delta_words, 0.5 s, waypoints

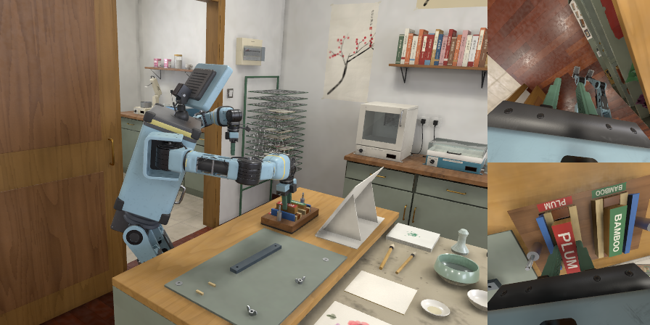R 232 651 1677, 10 99 7, 57 -11 81, 28. L -41 502 2076, 0 100 0, 10 0 -100, 30. Base. Camera 742, 1 26 97, 100 -4 0

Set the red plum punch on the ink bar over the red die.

R left 3 down 2 near 1 cw 1 close 8 L left 1 tipaway 0 B501499500
